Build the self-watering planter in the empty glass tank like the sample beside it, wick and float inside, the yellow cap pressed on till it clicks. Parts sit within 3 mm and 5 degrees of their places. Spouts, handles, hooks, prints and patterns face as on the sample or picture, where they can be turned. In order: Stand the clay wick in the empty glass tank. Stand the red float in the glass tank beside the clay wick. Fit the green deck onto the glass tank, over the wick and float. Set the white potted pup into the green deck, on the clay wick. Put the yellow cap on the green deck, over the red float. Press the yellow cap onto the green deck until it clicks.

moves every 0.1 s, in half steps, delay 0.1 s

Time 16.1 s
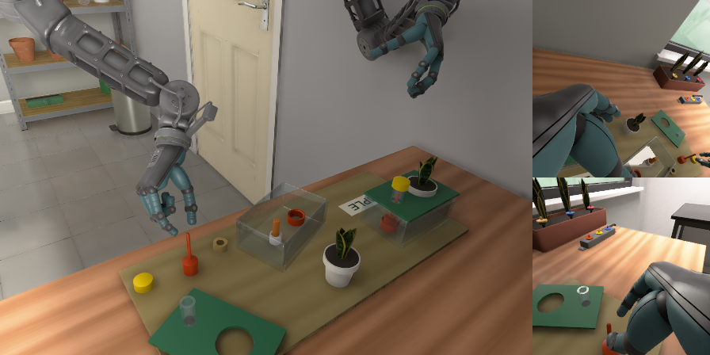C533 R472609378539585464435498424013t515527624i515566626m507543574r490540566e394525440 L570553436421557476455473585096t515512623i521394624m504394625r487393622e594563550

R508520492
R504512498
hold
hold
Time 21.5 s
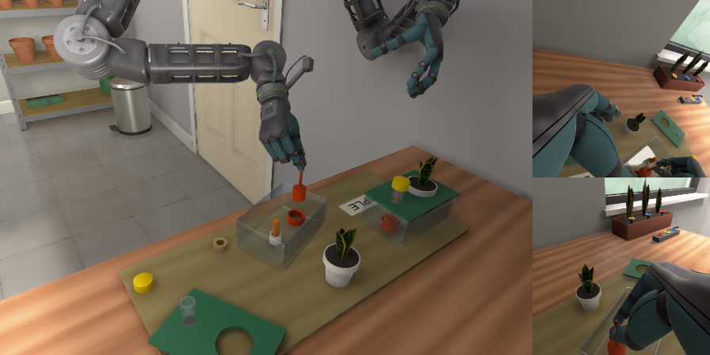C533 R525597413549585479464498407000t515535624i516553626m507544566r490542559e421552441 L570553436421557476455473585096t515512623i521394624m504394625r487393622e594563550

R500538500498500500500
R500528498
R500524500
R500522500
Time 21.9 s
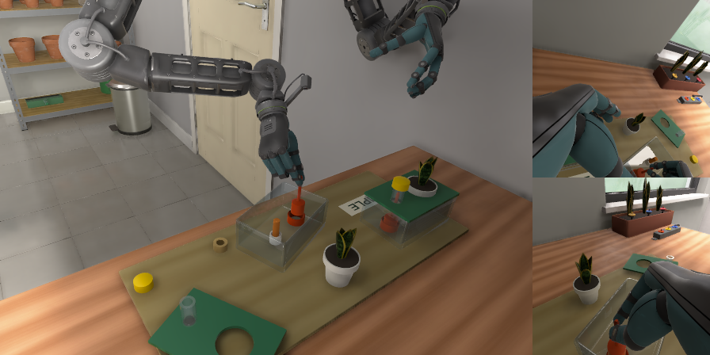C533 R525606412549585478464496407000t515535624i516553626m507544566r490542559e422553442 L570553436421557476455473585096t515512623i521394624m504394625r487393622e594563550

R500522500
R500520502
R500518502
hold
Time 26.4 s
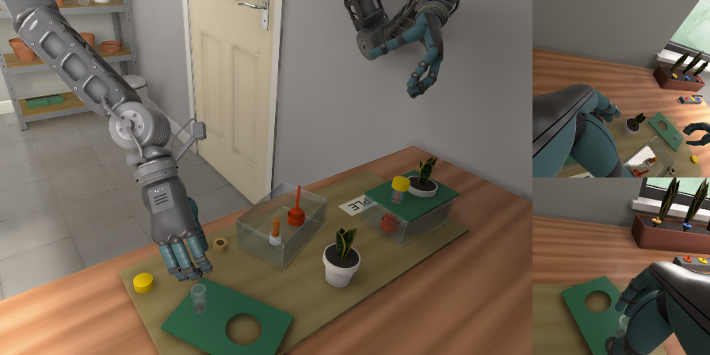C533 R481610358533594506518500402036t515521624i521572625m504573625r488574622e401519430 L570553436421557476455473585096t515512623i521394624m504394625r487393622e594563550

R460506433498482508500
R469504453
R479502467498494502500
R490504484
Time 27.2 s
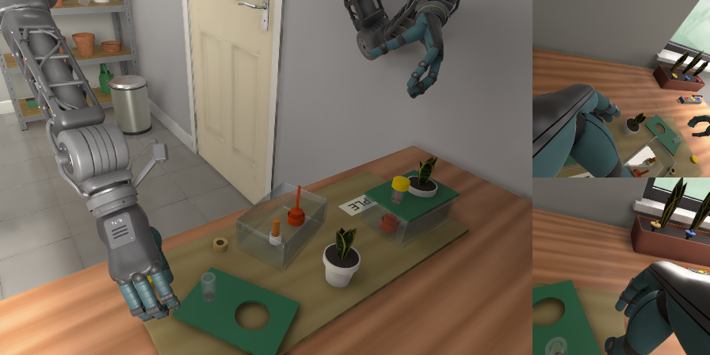C533 R472611345529595508528500404037t515521624i521573625m504573625r488574622e406517425 L570553436421557476455473585096t515512623i521394624m504394625r487393622e594563550

R519500528500476500500
R527500539500468500500
R527500541500466500500
R525498537500470500500e498500500
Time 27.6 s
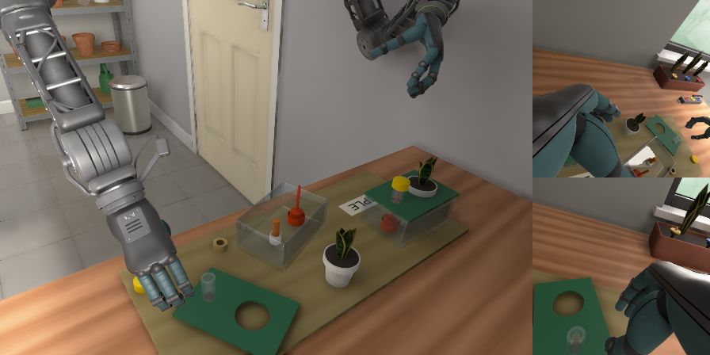C533 R476611351527595513544500410037t515521624i521573625m504573625r488574622e406517426 L570553436421557476455473585096t515512623i521394624m504394625r487393622e594563550

R519498528500478500500
R510498512500488500500
hold
hold
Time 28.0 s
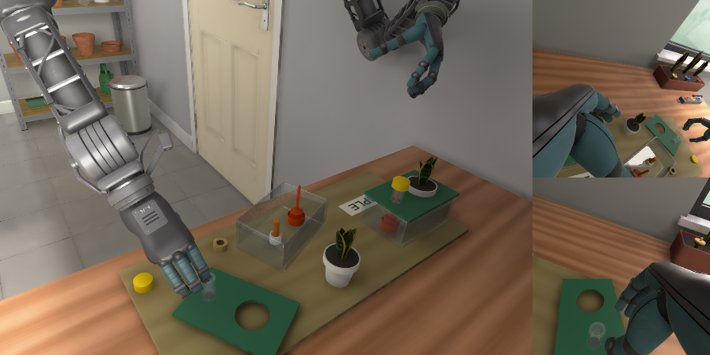C533 R480611355525595516556500417037t515521624i521573625m504573625r488574622e405518426 L570553436421557476455473585096t515512623i521394624m504394625r487393622e594564549

hold
R506512506
R514524510
R520538514
R520540512
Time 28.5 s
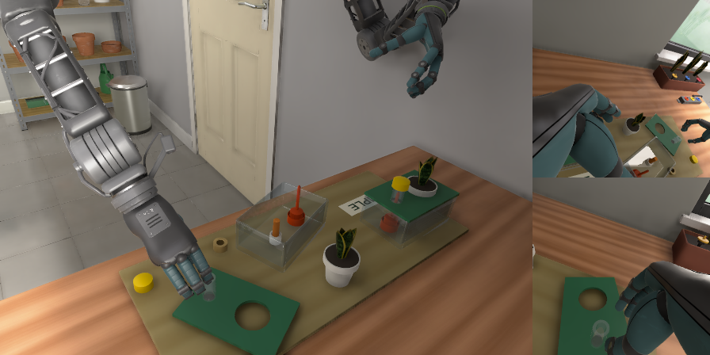C533 R481613356525595517556500417037t515521624i521573625m504573625r488574622e407519426 L570553436421557476455473585096t515512623i521394624m504394625r487393622e594564550

R514538510
R508530506
R504522502
R504516500
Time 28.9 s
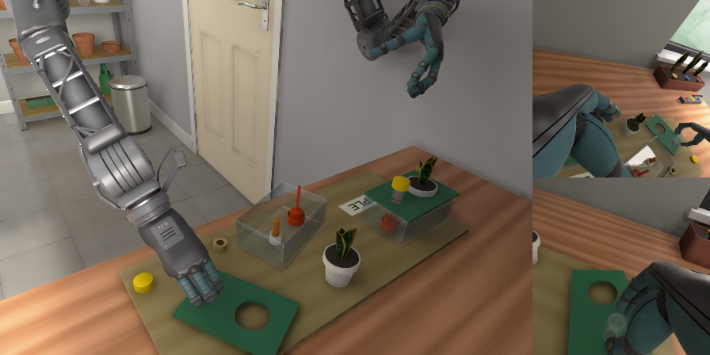C533 R484621358525595517556500417037t515521624i521573625m504573625r488574622e410524425 L570553436421557476455473585096t515512623i521394624m504394625r487393622e594564549

R500510500
hold
hold
hold
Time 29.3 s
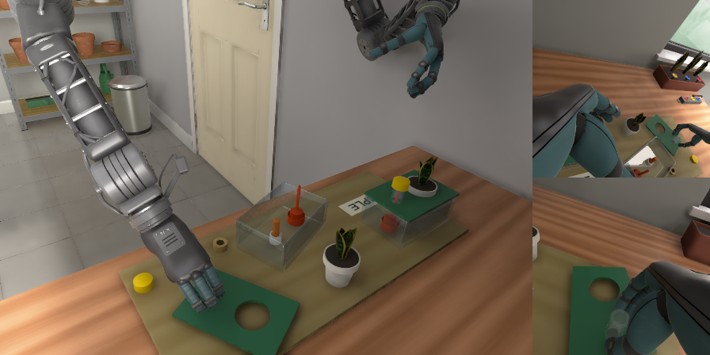C533 R484623359525595517556500417037t515521624i521573625m504573625r488574622e411525426 L570553436421557476455473585096t515512623i521394624m504394625r487393622e594564550

R502500500t500505500i500496500m500495500r500494500
R502502500
Rt500505500i500495500m500495500r500494500
Rt500504500i500495500m500495500r500494500
Rt500504500i500495500m500495500r500494500
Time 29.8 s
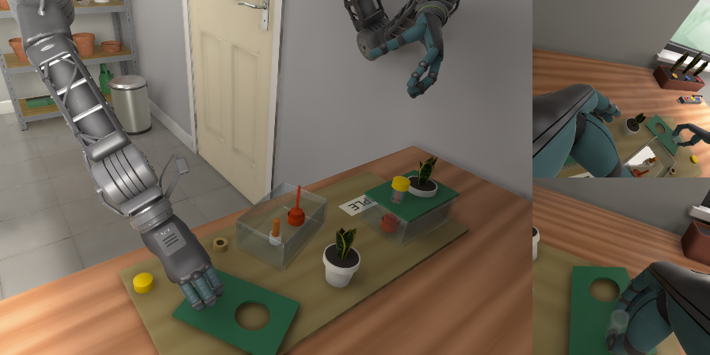C533 R485623359525595516556500417027t515526624i521568625m504568625r488568622e411525425 L570553436421557476455473585096t515512623i521394624m504394625r487393622e594564550

Rt500505500i500495500m500495500r500494500
Rt500502500i500495500m500495500r500494500
Ri500499500m500499500
Rt501510497i500495498m500499499
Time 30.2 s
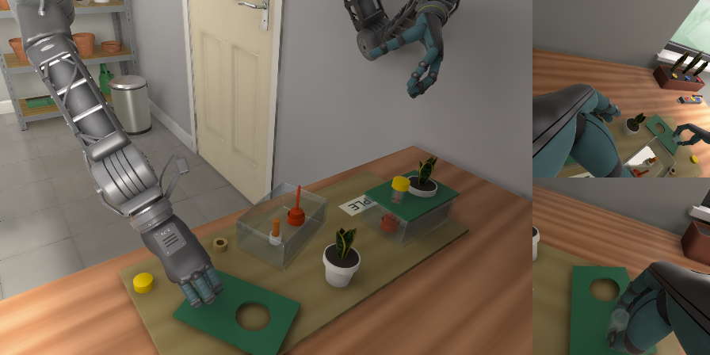C533 R485623358525595516556500417020t515528625i521564626m504562626r488560622e411525425 L570553436421557476455473585096t515512623i521394624m504394625r487393622e594564550

Rt502520494i500491497m500497498
Rt502525491i499487495m500494497
Ri499486495
Ri499485495m501492497
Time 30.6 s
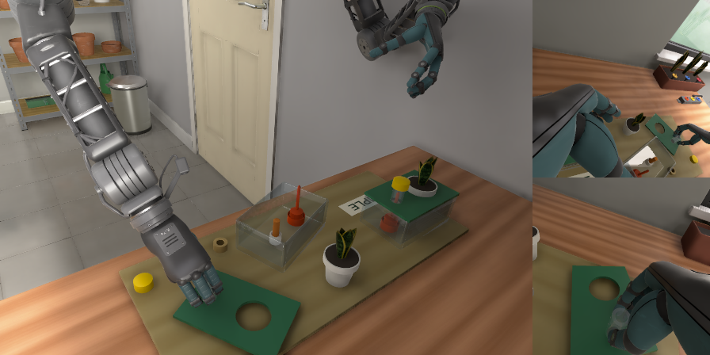C533 R484623359525595516556500417017t515531624i521564625m504562625r488558622e411525425 L570553436421557476455473585096t515512623i521394624m504394625r487393622e594564550

hold
hold
R500496500 L500496500
R500488500e502484498 L500488500e500486500
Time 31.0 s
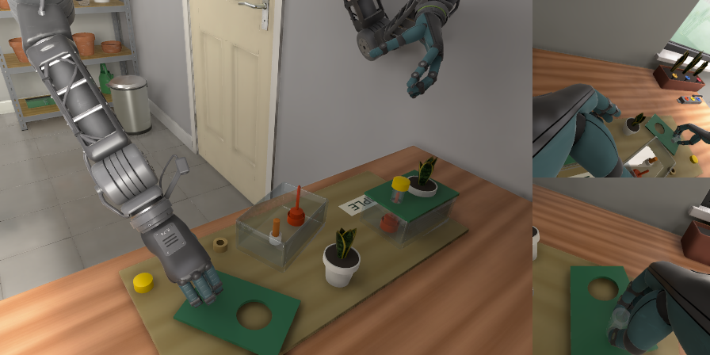C533 R485623359525595516556500417017t515531624i521564625m504562625r488558622e411525425 L570553436421557476455473585096t515512623i521394624m504394625r487393622e594564550

R500474500e502470498 L500474500e500472502
R500460500e500460500 L500462500e500460502
R502450500e496454500 L500452500e500456498
R500444500e494448500 L500444500e502454494
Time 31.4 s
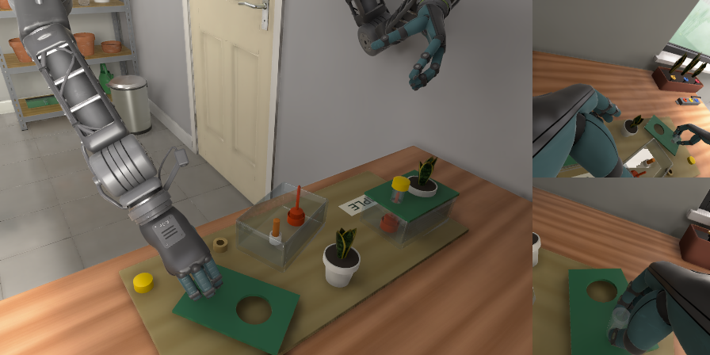C533 R485618359525595516556500417017t515532624i521564625m504563625r488558622e411520425 L570548436421557476455473585096t515512623i521394624m504394625r487393622e594559550

R500448498e496450500 L500448498e502456496
R498454500e498456500 L500456500e500458500
R500458500e500458500 L500460500e500458500
R500460500e502460500 L500462500e500458502
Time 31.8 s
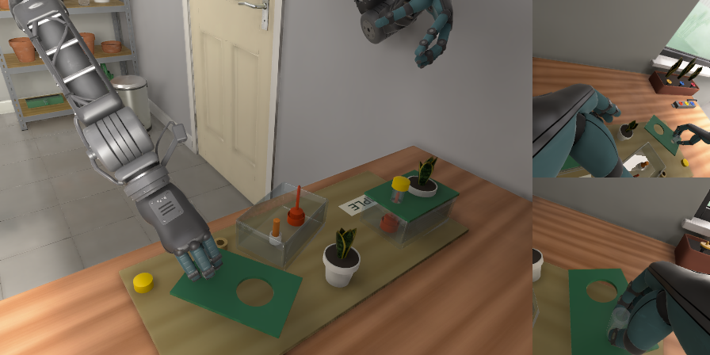C533 R485608359525595516556500417017t515532624i521564625m504563625r488558622e411510425 L570537436421557476455473585096t515512623i521394624m504394625r487393622e594549549

R500460498e502460500 L500460500e500458502
R500460500e500458500 L500460500e500458502
R500458500e500458500 L500460500e500458500
R500456500e500458500 L500458500e500458500
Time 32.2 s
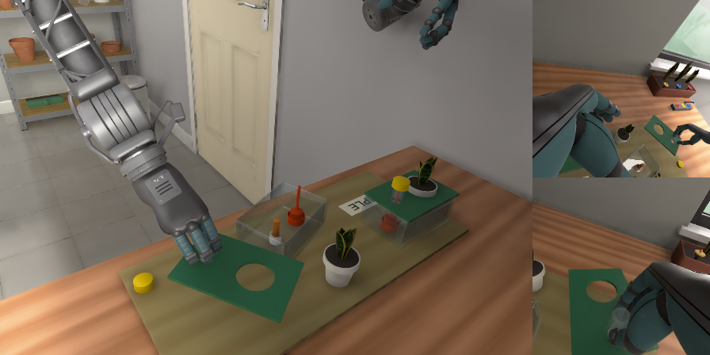C533 R484599359525595517556500417017t515532624i521564625m504563625r488558622e411501425 L570529436421557476455473585096t515512623i521394624m504394625r487393622e594541549

R500456500e498456500 L500456500e500458500
R500458500e500458500 L500458500e500458500
R500460500t503521493i499484495e500460500 L500460500e498458500
R500468500e504466502 L500468500e496460504
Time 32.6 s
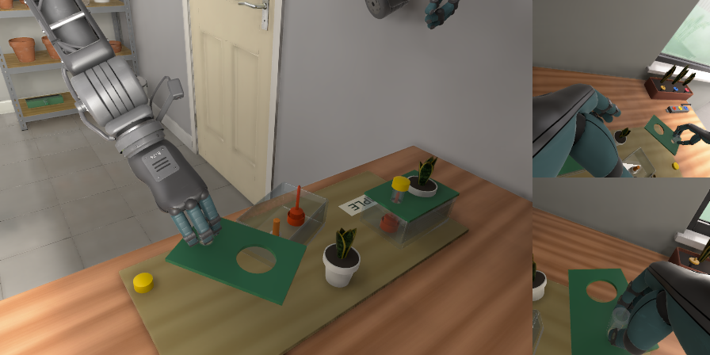C533 R485590359525595516556500417017t515532624i521564625m504563625r488558622e411493425 L570520436421557476455473585096t515512623i521394624m504394625r487393622e594532549

R500480500e504476502 L500480500e496470504
hold
hold
hold
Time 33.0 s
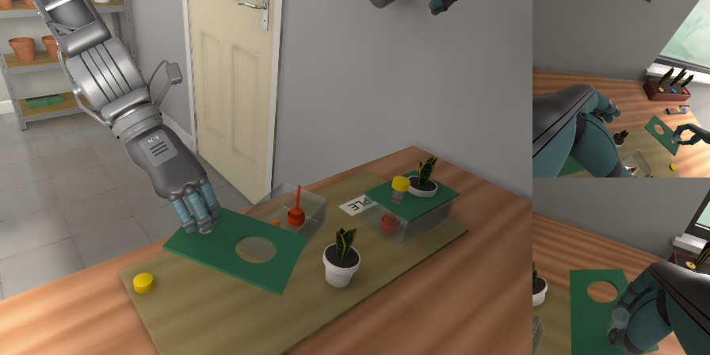C533 R485586359525595516556500417017t515531624i521564626m504562625r488558622e412488425 L570515436421557476455473585096t515512623i521394624m504394625r487393622e594526550

hold
hold
R504500506500506500500
R510500514500512500500
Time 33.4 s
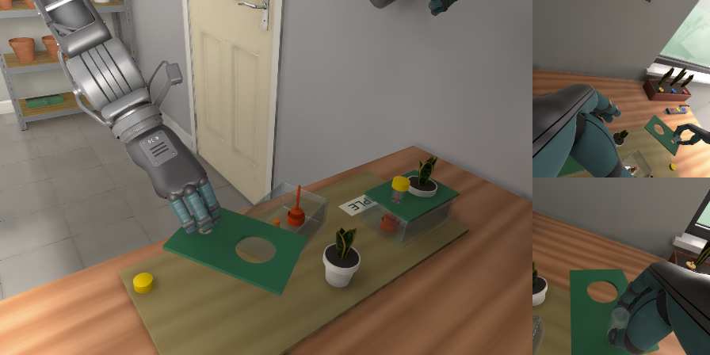C533 R485586359525595516555500417017t515531624i521564626m504562625r488558622e411488425 L570515436421557476455473585096t515512623i521394624m504394625r487393622e594526550

R512500518500514500500
R512500518500514498500
R515502524502516498500
R517502526502520498500 L500500500
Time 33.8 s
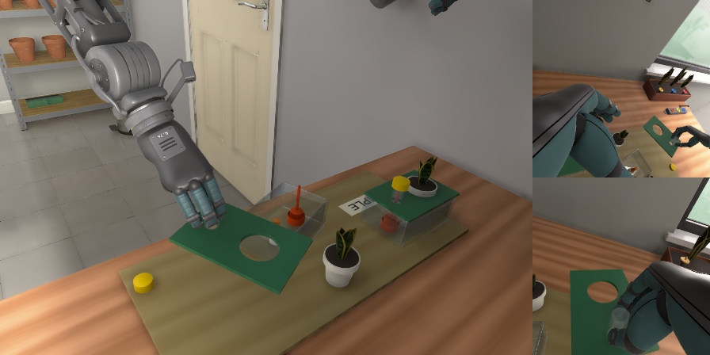C533 R487586362527595514547500412017t515531624i521564626m504562625r488558622e411484424 L570515436421557476455473585096t515512623i521394624m504394625r487393622e594526550

R517502524500522500500
R517500524498526500500
R523500531498532498500
R525502539498536498500e495540530
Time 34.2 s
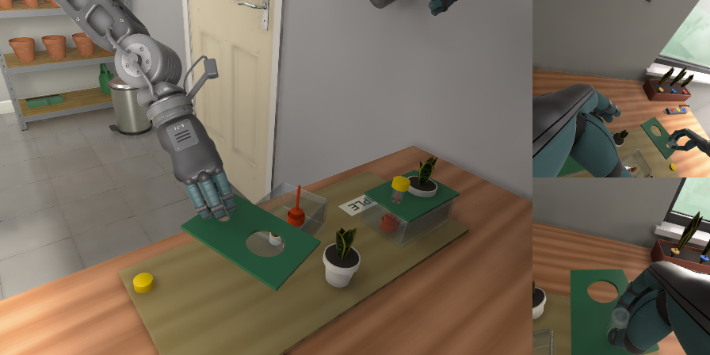C533 R491587368529595509531500405017t515531624i521564626m504562625r488558622e408491429 L570515436421557476455473585096t515512623i521394624m504394625r487393622e594526550

R529504541498538498500
R531502539498538498500
R531504543500538498500
R531502543500538500500
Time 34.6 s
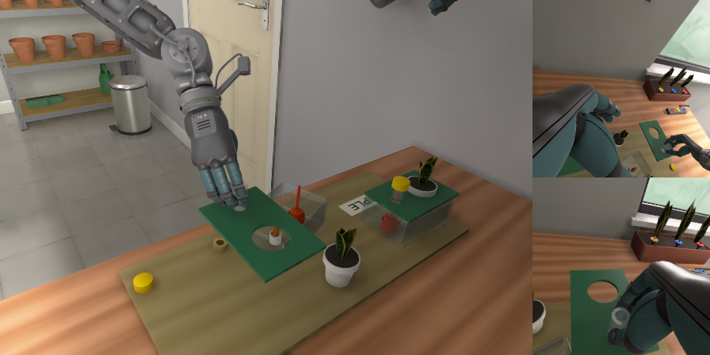C533 R497587375531595500505498400017t515531624i521564626m504562625r488558622e408500436 L570515436421557476455473585096t515512623i521394624m504394625r487393622e594526550

R531502543498538500500
R531504543498538500500
R531504543498538500500e540546519
R531504541498538500500
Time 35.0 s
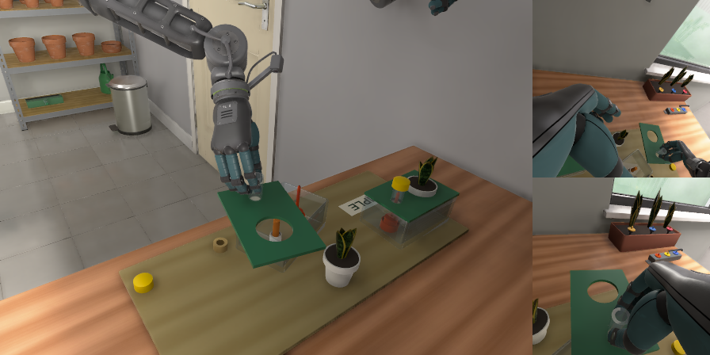C533 R504588384531595490477497403017t515531624i521564626m504562625r488558622e413509441 L570515436421557476455473585096t515512623i521394624m504394625r487393622e594526550

R531502541498538500500
R531504543500538500500
R531504543500538500500
R531504541498538500500
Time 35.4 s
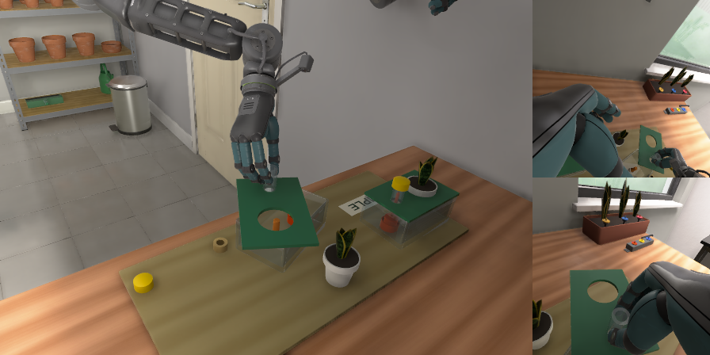C533 R510589392527594481451497413017t515531624i521564626m504562625r488558622e423519445 L570515436421557476455473585096t515512623i521394624m504394625r487393622e594526550

R531504541498538502500
R533504541498538502500e569530526
R535502541498538500500e571526526
R533504541498538500500e571524528
